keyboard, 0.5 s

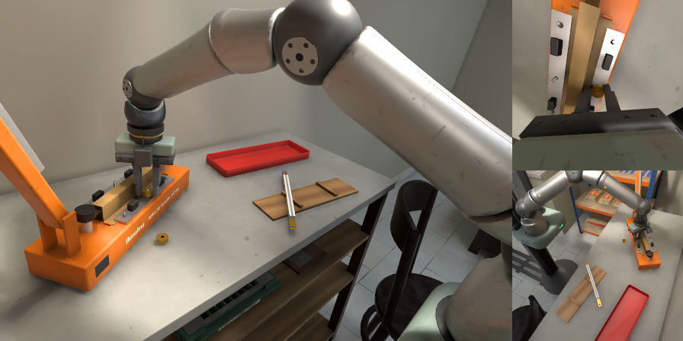R -189 381 608, 0 100 0, 99 0 13, 24. Base. Camera 465, 6 45 89, 99 -13 0

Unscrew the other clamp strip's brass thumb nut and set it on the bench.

> w1 q61 x24
